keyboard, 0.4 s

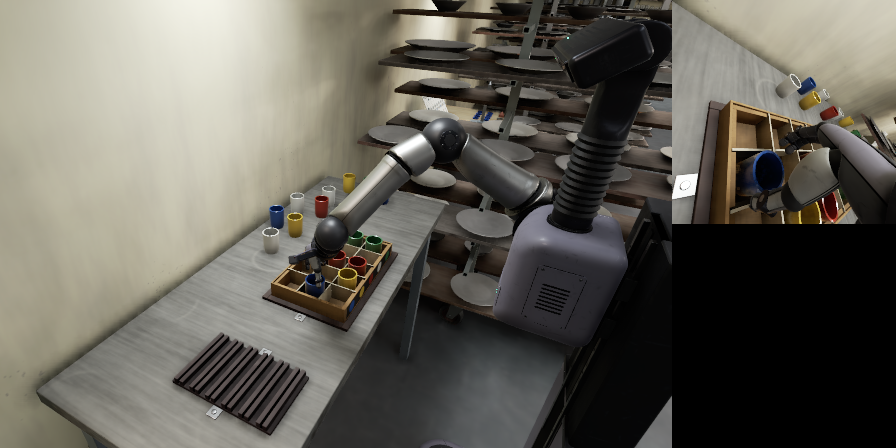R -32 609 790, 1 100 0, -31 0 95, 63, tips 13 1 105, 20 77 105, 5 76 105, -8 34 56. Base. Camera 696, 2 50 86, 100 -4 0

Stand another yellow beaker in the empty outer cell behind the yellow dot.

> r20
